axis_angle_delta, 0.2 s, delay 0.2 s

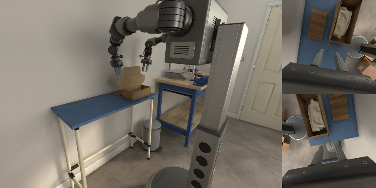R 666 -317 228, 0 24 -97, 100 0 0, 36. L 667 34 228, 0 -24 -97, -100 0 0, 36. Base. Camera -235 777 431, 62 -72 -31, -75 -66 3

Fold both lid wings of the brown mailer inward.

right position: -0.1 1.2 -3.4; rotation: 0.54 -0.10 -0.83 0.9
left position: 0.2 -0.6 -3.5; rotation: 0.69 0.20 -0.70 0.7
base: 0.0 0.0 0.0
